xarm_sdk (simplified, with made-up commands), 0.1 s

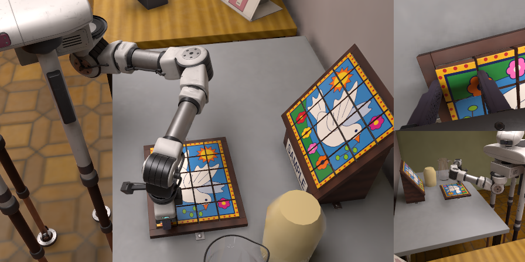R 257 -534 34, 4 10 -99, 30 95 11, 50. Base. Camera 89 -1083 960, 29 62 -73, 90 -43 -1
arm.set_servo_cartesian([256.8, -534.4, 34.1, 173.6, 0.2, 162.4])
arm.set_gripper_position(388)
base.move(0.0, 0.0, 0.0)

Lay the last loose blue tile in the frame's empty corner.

arm.set_servo_cartesian([256.7, -534.5, 34.3, 173.7, 0.1, 162.4])
arm.set_gripper_position(504)
base.move(-0.1, -0.1, 0.0)
